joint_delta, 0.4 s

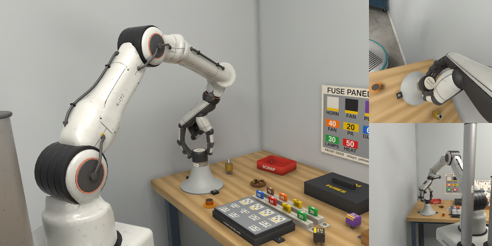R joints 9 40 72 1 91 -139, 677 -10 137, 0 -16 -99, -7 98 -16, 55, tips 21 28 177, 34 104 178, 9 104 178, -15 61 80, -31 60 73. Torso joints 562. Base. Camera -452 -544 536, 86 45 -22, 44 -89 -7

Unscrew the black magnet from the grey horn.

R508411643624251845511t500494500i499506500m500504500r501496504l499500504 B500500500
